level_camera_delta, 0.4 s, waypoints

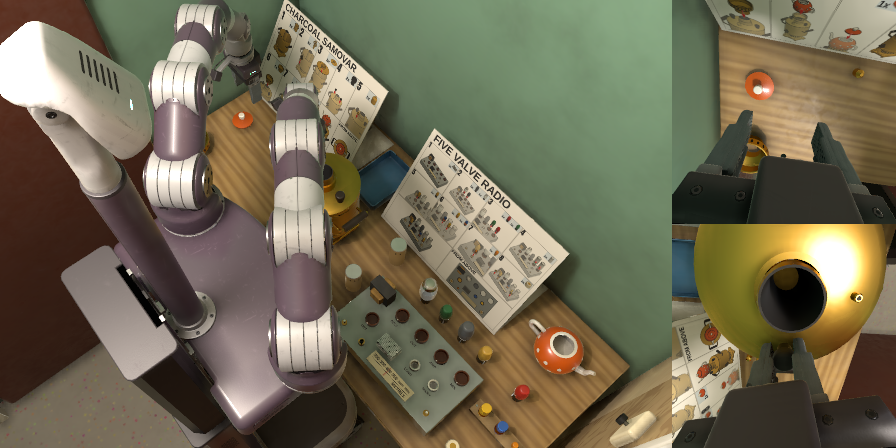R -88 1243 826, 0 100 0, -59 0 -80, 21. L -253 1299 1091, 0 100 1, 62 0 -78, 66. Base. Camera 1483, -1 88 47, 100 2 0

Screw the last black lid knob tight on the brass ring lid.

R500500500500498500479 L500500500500500500500 B500500500
